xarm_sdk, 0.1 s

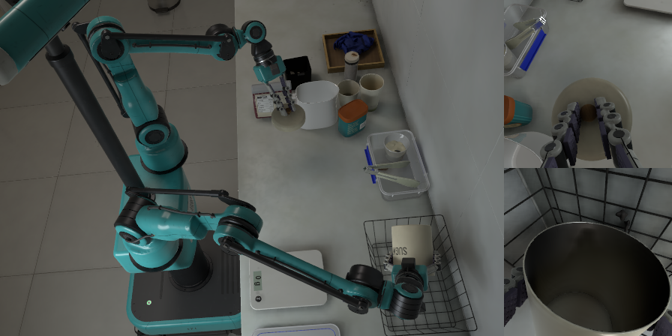R 788 -292 70, 32 71 -62, -95 21 -25, 103. L 479 176 215, 30 -49 -82, -85 -53 0, 19. Camera 468 -854 1345, -8 58 -81, 99 -3 -12
right.set_servo_cartesian([788.3, -292.3, 69.8, -158.0, 47.7, -85.6])
right.set_gripper_position(756)
left.set_servo_cartesian([478.7, 175.9, 215.2, 179.9, -34.9, -57.6])
left.set_gripper_position(141)

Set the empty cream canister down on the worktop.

right.set_servo_cartesian([788.4, -292.5, 75.8, -158.5, 46.2, -86.0])
right.set_gripper_position(686)
left.set_servo_cartesian([478.7, 176.0, 215.4, 179.8, -35.0, -57.6])
left.set_gripper_position(0)
